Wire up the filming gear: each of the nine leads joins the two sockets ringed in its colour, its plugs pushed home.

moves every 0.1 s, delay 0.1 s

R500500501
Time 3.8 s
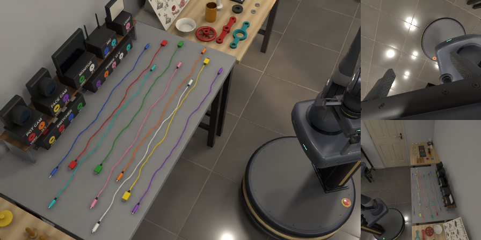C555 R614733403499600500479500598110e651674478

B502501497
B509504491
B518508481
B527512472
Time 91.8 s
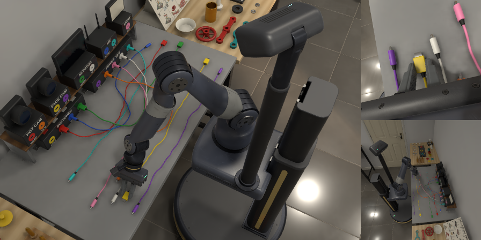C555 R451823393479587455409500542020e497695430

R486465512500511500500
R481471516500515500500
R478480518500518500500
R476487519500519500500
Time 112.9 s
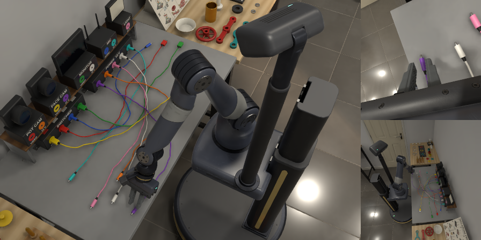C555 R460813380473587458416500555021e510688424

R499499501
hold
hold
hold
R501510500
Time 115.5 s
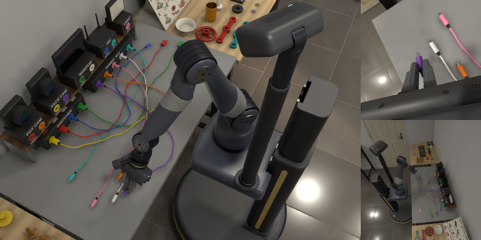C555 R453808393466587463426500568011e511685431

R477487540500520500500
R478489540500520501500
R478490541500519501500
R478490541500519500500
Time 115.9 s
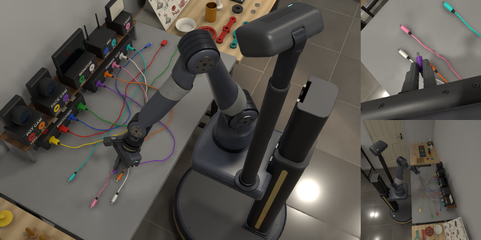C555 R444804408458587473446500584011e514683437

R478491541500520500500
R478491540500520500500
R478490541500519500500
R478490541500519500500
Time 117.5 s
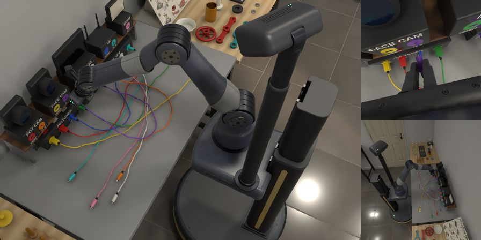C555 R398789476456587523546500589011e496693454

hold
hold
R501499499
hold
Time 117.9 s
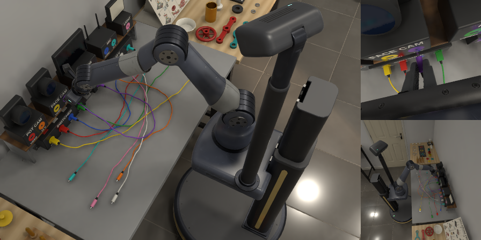C555 R397789477456587523546500589011e495694455

R500499501
R499498502
R496498503
R494498504
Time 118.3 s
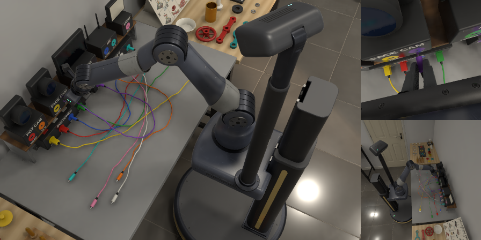C555 R396789477456587523546500589011e494695455

R493498504
R491498505
R489498506
R488498507
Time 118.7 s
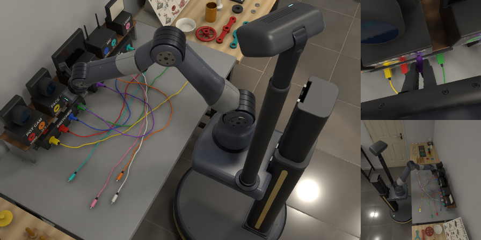C555 R394789478457587523546500589011e492696456

R490497505
R491497505
R496498502
R501499500
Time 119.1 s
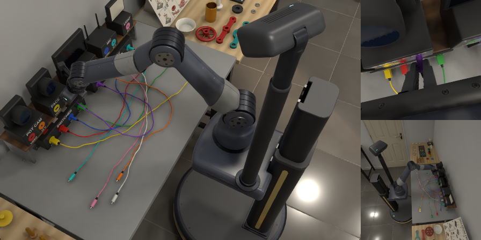C555 R393789479458588522546500589011e491698456

R502499500
hold
R501499500
hold
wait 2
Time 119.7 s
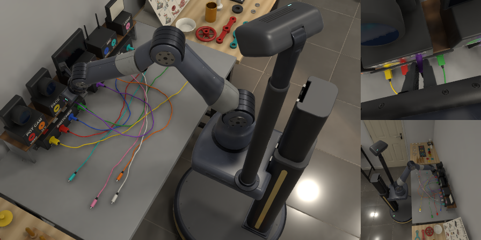C555 R393789479456587523546500589011e492696456

R502499499
hold
hold
R501499500
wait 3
R501499500500500500510
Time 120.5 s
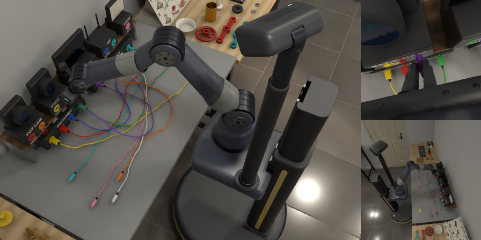C555 R393789479456587523546500589011e492696456

R502499500500500500509
hold
hold
hold
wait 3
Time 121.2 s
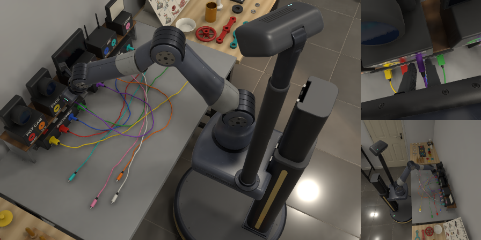C555 R394789479456587523546500589020e492696456

R501499501
hold
R501499501
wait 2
R507489497500500500508
R515480495
R529478501500503501500
R542483510500507500500
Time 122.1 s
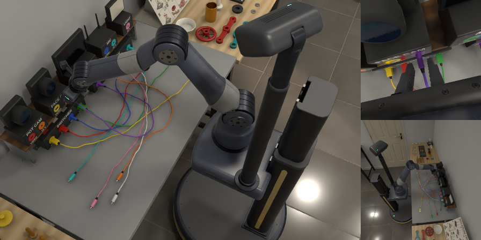C555 R396785478456587523546500589028e496693455

R547491518500513500500
R546501522500518500500
R544507523500519500500
R544509524500519499500
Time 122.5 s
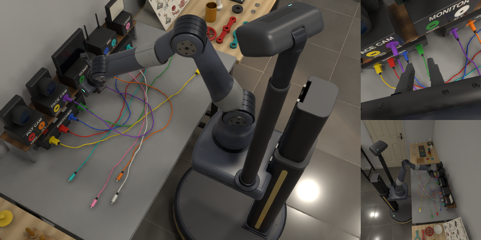C555 R415781484460586531561500579028e509685455

R543510524500519499500
R542511525500520499500
R542511525500520500500
R542511524500519500500
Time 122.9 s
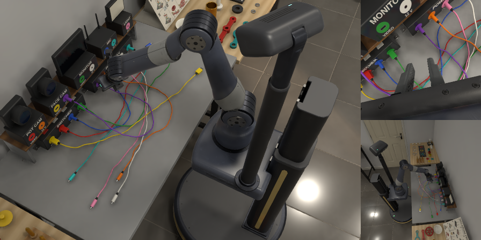C555 R434786495471587541582500558028e515682457

R542510524500519500500
R542510524500519499500
R542511524500519499500
R542511524500519500500
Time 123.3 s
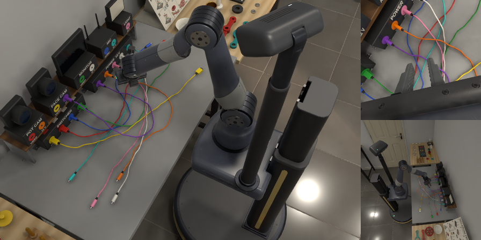C555 R452791505484587547595500532028e519681459

R542510524500520500500
R542510523500520500500
R542510523501519499500
R542510524500519499500
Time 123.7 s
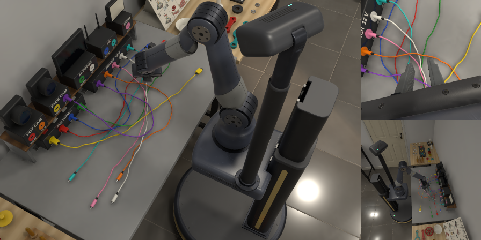C555 R468795514496587549600501506028e521680463

R541511524500519500500
R542511524500519500500
R542511523500519499500
R542510524500519499500
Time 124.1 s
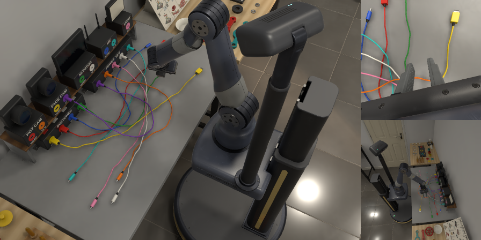C555 R486800525511587548597501477028e522681470

R542510524501519500500
R542511524501519500500
R542512524500517500500
R543513525500515500500
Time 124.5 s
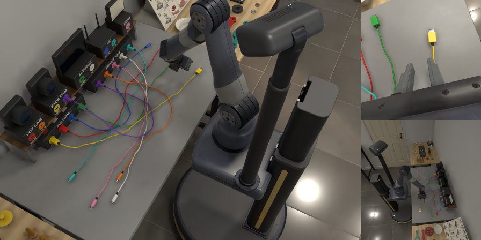C555 R507806536526587542585500447028e523684479

R534515520500509499500
R523516512500503499500
R511510506
R504503502
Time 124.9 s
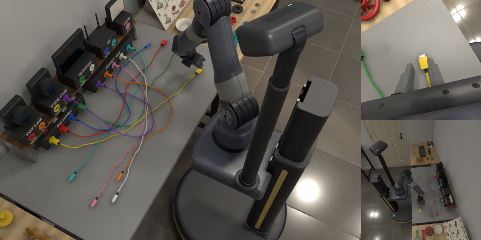C555 R521811545532587538576500435028e525687489

hold
R500500499
R500502499
R499510499
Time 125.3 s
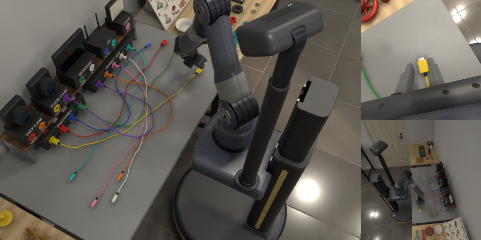C555 R523813546532587538576500435028e525688490

R498518498
R498520498
R499518499
R501513500
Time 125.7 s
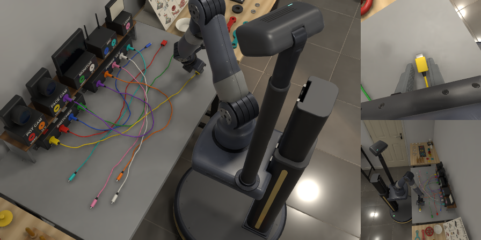C555 R522820545532587538576500436028e522692494

R501508500
hold
R500501499
R500500499500500500472
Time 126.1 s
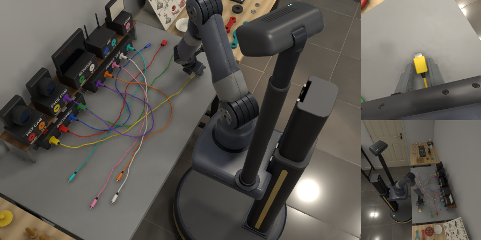C555 R522824545532587538576500436028e520694497

hold
hold
hold
hold
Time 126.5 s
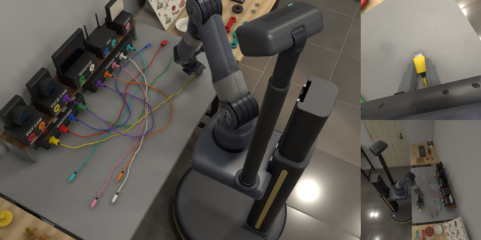C555 R522824545532587538576500436020e520694497

hold
R501488499
R501475497
R503462491500498500500
R505454483500495500500
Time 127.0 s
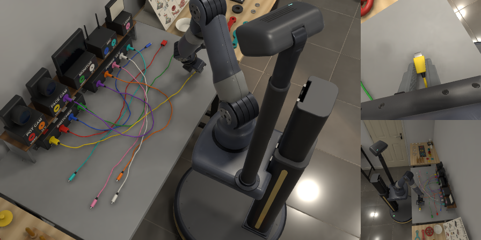C555 R522818545532587538576500436020e522691493

R507453475500490500500
R507457469500486500500
R502461463500484500500
R495467460500484500500
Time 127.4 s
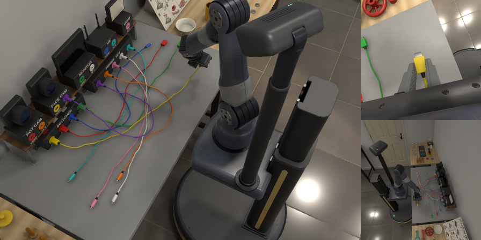C555 R525799534526587542585500447020e536678471

R483476459500483500500
R471484459500483500500
R462492460499483500500
R458497462499482500500
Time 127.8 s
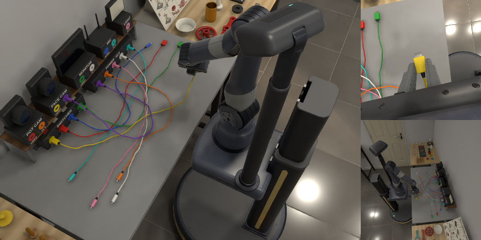C555 R516787514514586549596500473020e550674451

R456501464499482500500
R453504466499482500500
R452506468499482500500
R451507469499482501500
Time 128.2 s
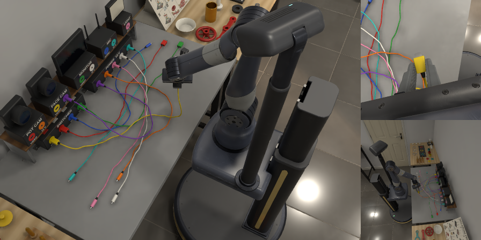C555 R496787499501586550600499500020e550674450

R451507470499482501500
R450507470500482501500
R448507470500482500500
R448506471499482500500
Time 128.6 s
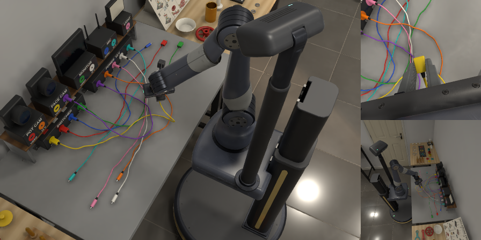C555 R475790485487586549596500527020e539675451

R448505473499482501500
R448504473500481501500
R446503474500481501500
R446502476499482501500
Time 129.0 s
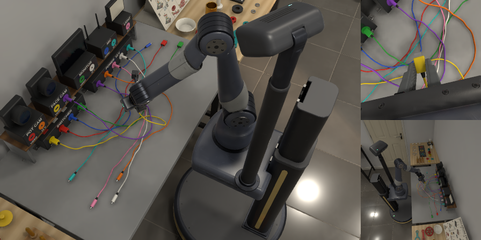C555 R453792473474586543585499552020e525678449

R446500479499482501500
R446498482500482500500
R445496484500482500500
R445495486500482501500
